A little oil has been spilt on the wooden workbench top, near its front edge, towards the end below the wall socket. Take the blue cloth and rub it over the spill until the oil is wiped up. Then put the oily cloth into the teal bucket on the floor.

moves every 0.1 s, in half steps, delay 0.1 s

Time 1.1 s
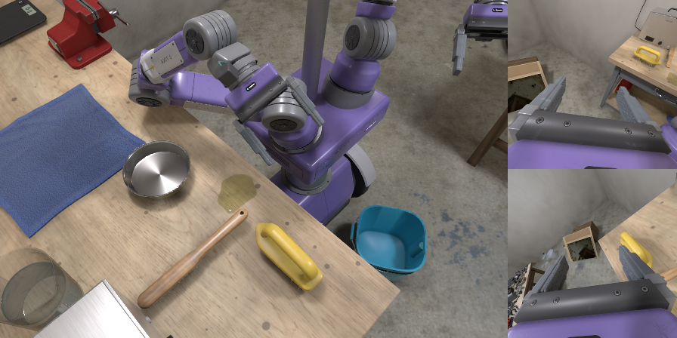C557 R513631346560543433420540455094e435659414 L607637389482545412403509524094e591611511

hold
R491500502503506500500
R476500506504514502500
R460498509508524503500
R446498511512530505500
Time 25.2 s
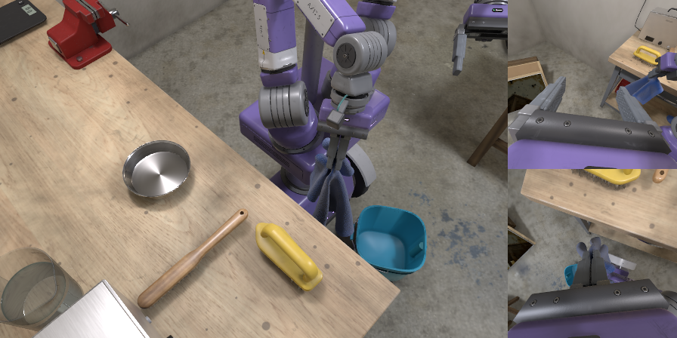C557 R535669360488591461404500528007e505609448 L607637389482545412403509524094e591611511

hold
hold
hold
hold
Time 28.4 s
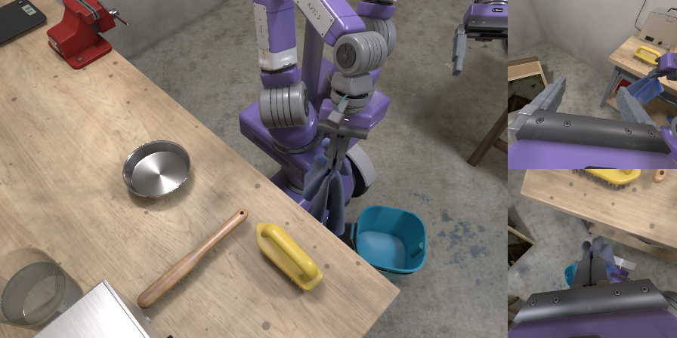C557 R535669360488591461404500528007e505609448 L607637389482545412403509524094e591611511

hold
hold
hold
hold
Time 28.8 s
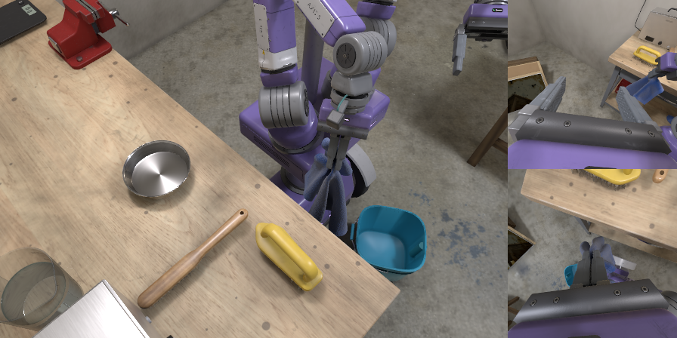C557 R535669360488591461404500528007e505609448 L607637389482545412403509524094e591611511

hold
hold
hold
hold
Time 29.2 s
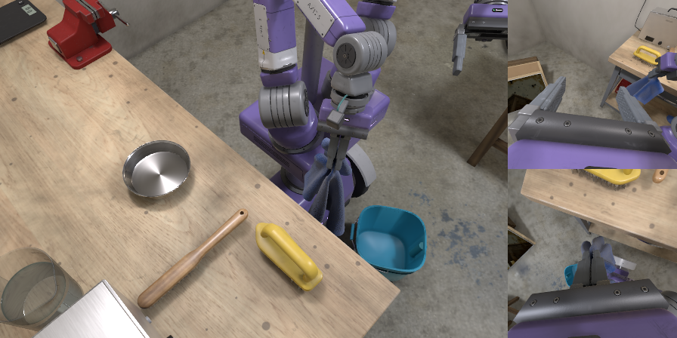C557 R535669360488591461404500528007e505609448 L607637389482545412403509524094e591611511

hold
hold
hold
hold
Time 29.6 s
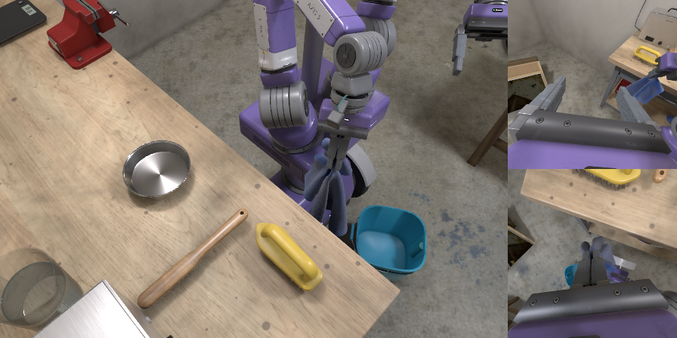C557 R535669360488591461404500528007e505609448 L607637389482545412403509524094e591611511

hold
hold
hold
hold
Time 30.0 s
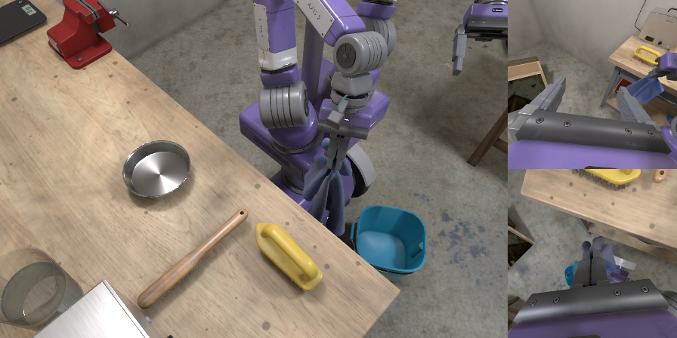C557 R535669360488591461404500528007e505609448 L607637389482545412403509524094e591611511

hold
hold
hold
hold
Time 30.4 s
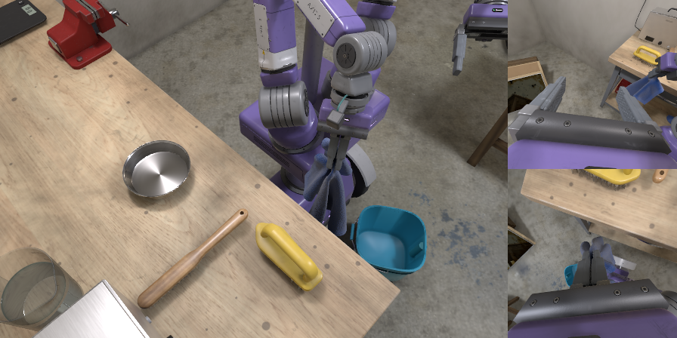C557 R535669360488591461404500528007e505609448 L607637389482545412403509524094e591611511

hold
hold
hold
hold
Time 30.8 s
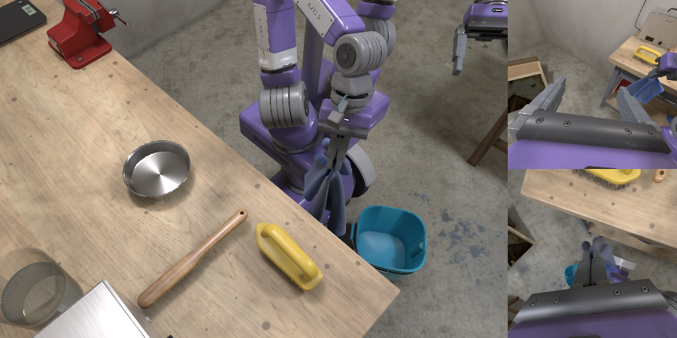C557 R535669360488591461404500528007e505609448 L607637389482545412403509524094e591611511

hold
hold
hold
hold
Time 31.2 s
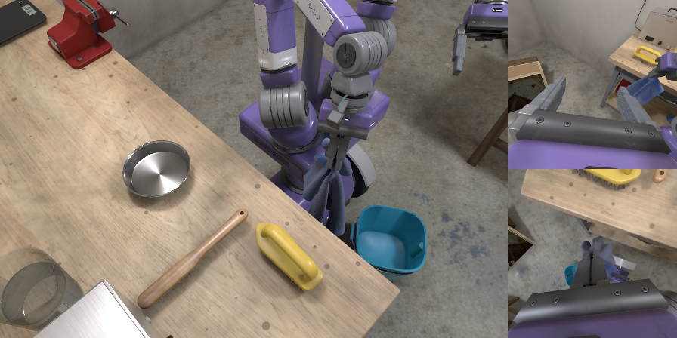C557 R535669360488591461404500528007e505609448 L607637389482545412403509524094e591611511

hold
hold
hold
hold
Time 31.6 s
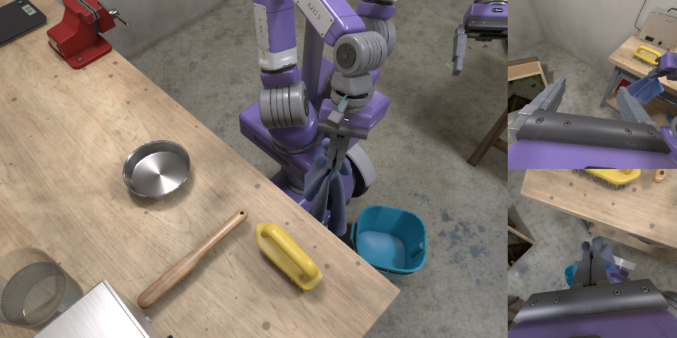C557 R535669360488591461404500528007e505609448 L607637389482545412403509524094e591611511

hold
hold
R513506499500490500500e500500497
R528512499500480500500
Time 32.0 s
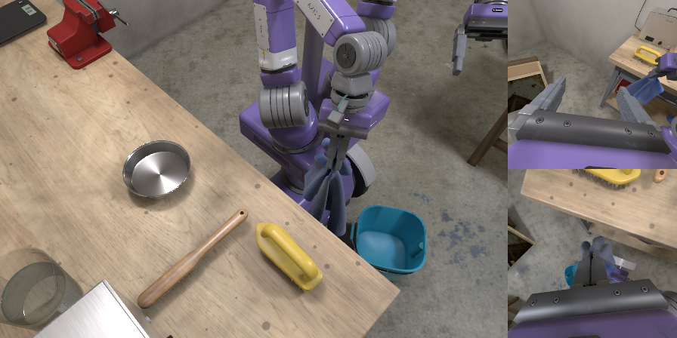C557 R536669360489591460403500525007e505609447 L607637389482545412403509524094e591611511

R543516500500470500500
R550520499500464500500
R554522500500462500500
R554522500500462497500e486490467
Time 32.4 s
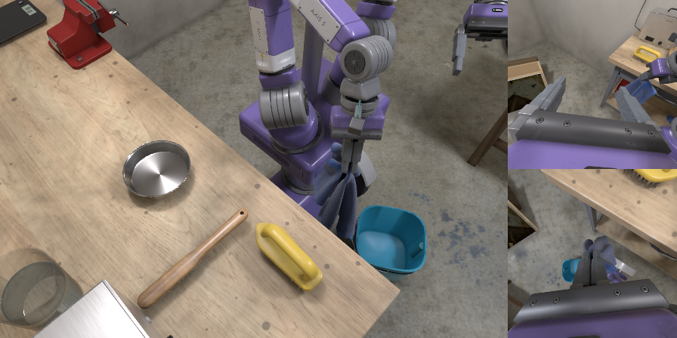C557 R548674360501591459400499497006e501607441 L607637389482545412403509524094e591611511

R554520500500462497500
R554520500500464500500
R554522500500462500500
R554522500499462499500
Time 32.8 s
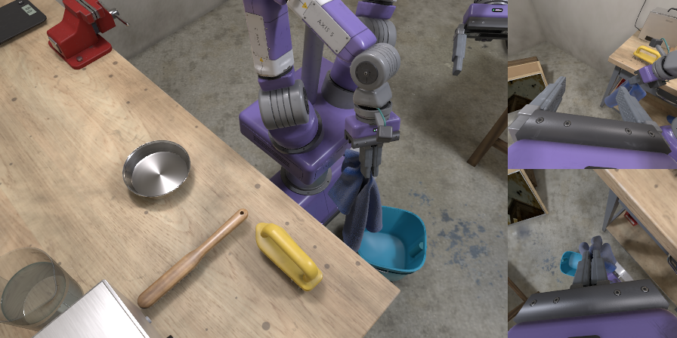C557 R558678360511591461404500473006e499604432 L608637389482545412403509524094e591611511

R552522502499462499500
R554522503500462500500
R554526503501462499500
R552528504500462497500e508496442
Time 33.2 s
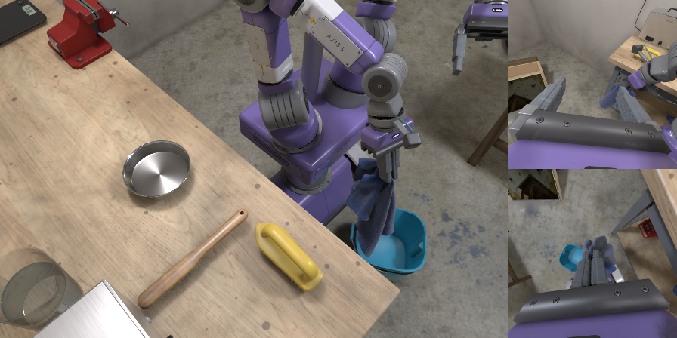C557 R571684360523591466417500445006e499603419 L607637389482545412403509524094e591611511

R549530507499464499500e510500443
R548534511500464500500e508502431
R548538511500462500500e506508420
R546540513500462500500
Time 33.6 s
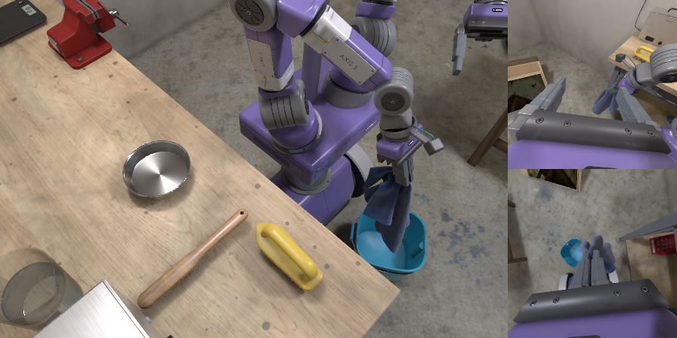C557 R581692362531591473435500424006e500603404 L607637389482545412403509524094e591611511

R544544517500462500500
R546546518500462497500
R550558523500464497500
R555572529499464499500
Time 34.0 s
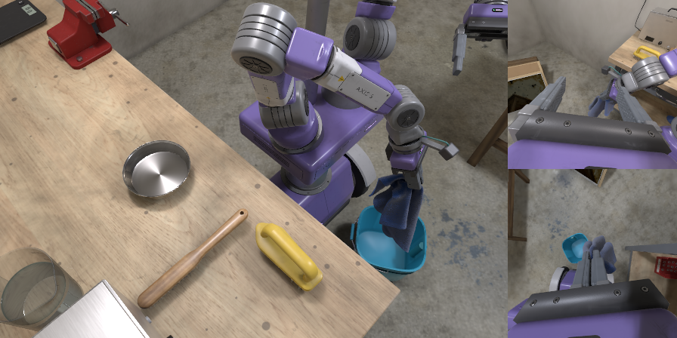C557 R590701366537591482455501411006e502612378 L607636389482545412403509524094e591611511

R556584533500464500500
R553588538500464500500
R547590541499466499500
R544592541499468499500
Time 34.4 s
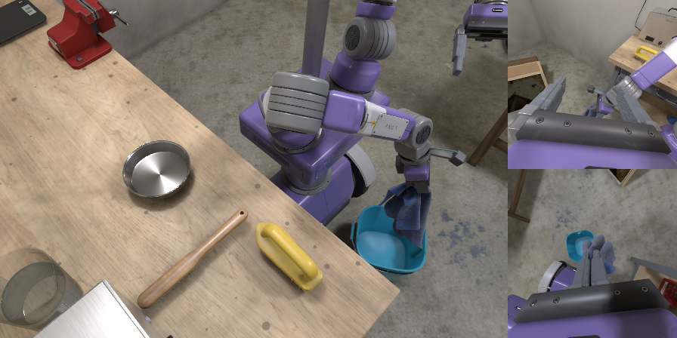C557 R602723375541591493483500401006e518626358 L607637389482545412403509524094e591611511

R540592542499470499500e578578446
R537592542499472499500e576586453
R536594543500472500490e576588465
R534594544500472500500e571588474
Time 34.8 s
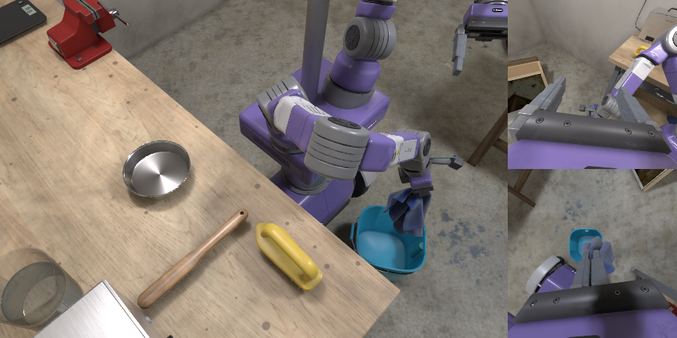C557 R610741384541591501501500400006e535644348 L607637389482545412403509524094e591611511

R533594543499472499500e566592481
R533592543499472499500
R533594543500472500500
R532594542500472500500
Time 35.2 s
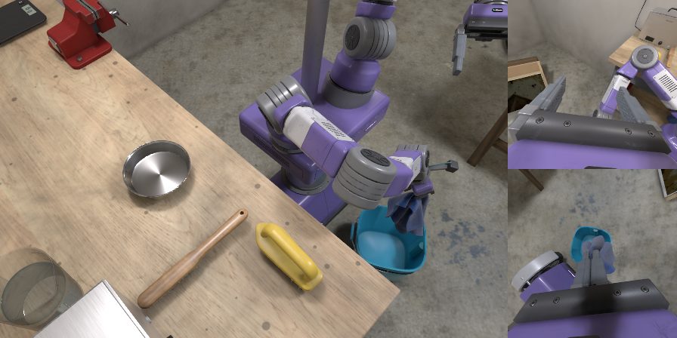C557 R617761393540591509522500402005e550663347 L607637389482545412403509524094e591611511

R529596539501472499500e552584513
R525598534501472499500e543586515
R518602527500480500500
R514606519499490499500
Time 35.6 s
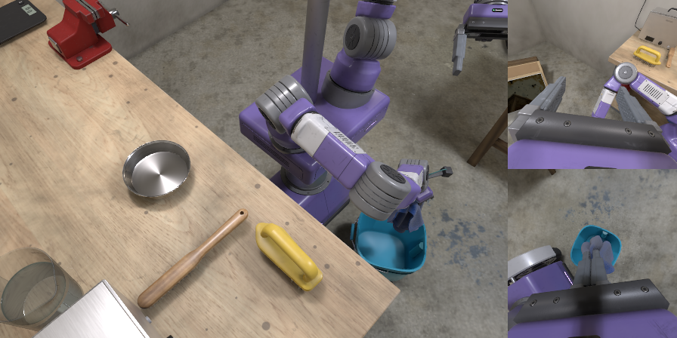C557 R623783401538591517540500408005e560681350 L607637389482545412403509524094e591611511

R512606513500496497500
R505606509e507596520
R503606503500500500500e502592523
R500608500e501588528
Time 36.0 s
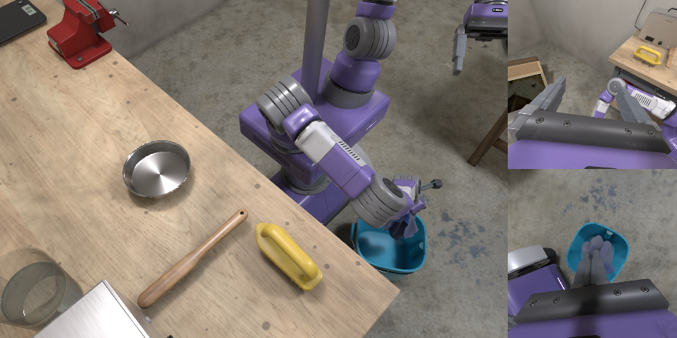C557 R624809403538591517541500409005e563701355 L607637389482545412403509524094e591611511

R500608500e498586534
R499608499e498582540
R499608499e500578548
R499604499e504574555
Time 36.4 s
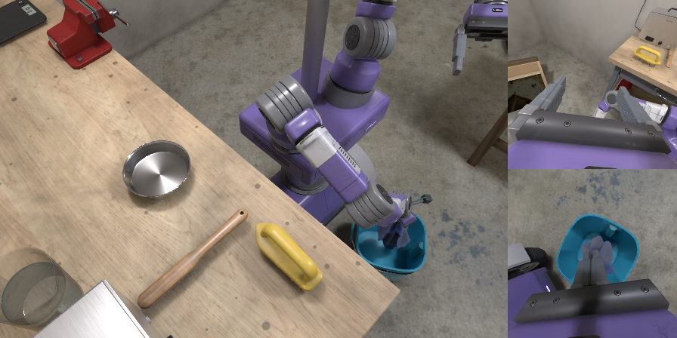C557 R624833403538591518541500409005e563719364 L607637389482545412403509524094e591611511

R500584500
R500560500
R501530499e512514529
hold
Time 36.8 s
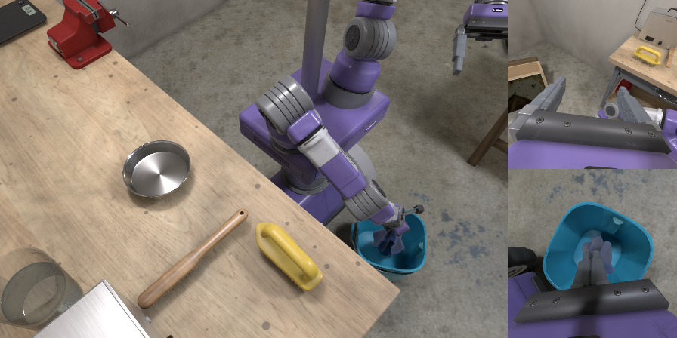C557 R624844403538591517541500409005e565728374 L607637389482545412403509524094e591611511

hold
hold
R500500500
hold
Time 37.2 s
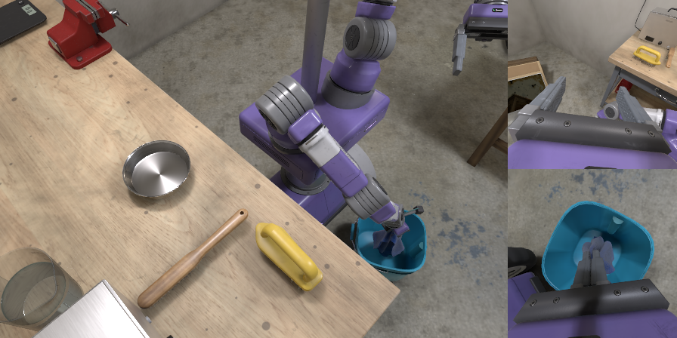C557 R624844403538591517541500409005e566728374 L607637389482545412403509524094e591611511

hold
hold
hold
hold
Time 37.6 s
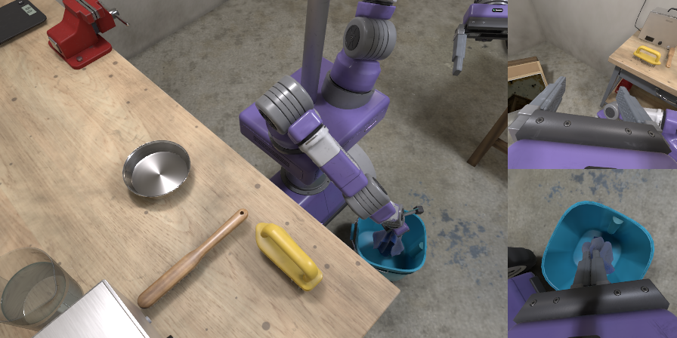C557 R624844403538591517541500409005e566728374 L607637389482545412403509524094e591611511

hold
hold
hold
hold
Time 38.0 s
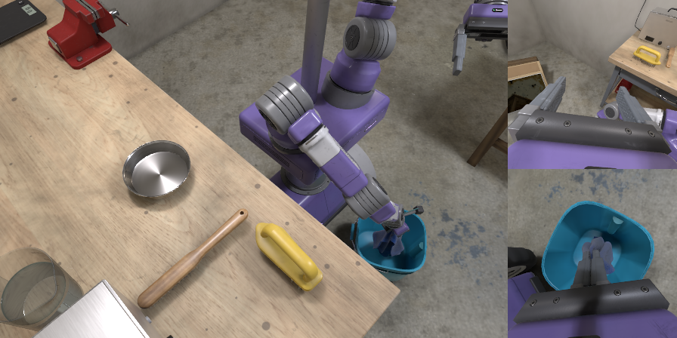C557 R624844403538591517541500409005e566728374 L607637389482545412403509524094e591611511

hold
hold
hold
hold
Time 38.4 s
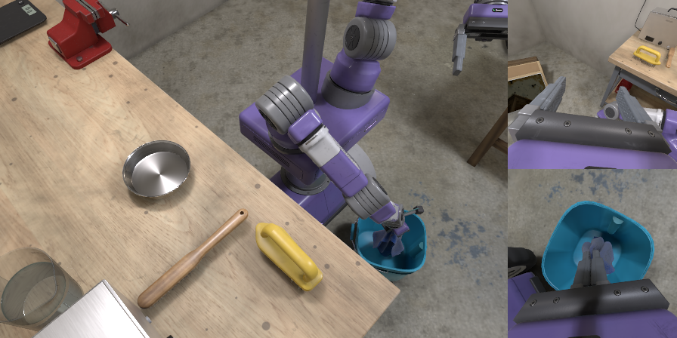C557 R624844403538591517541500409005e566728374 L607637389482545412403509524094e591611511

hold
hold
hold
hold
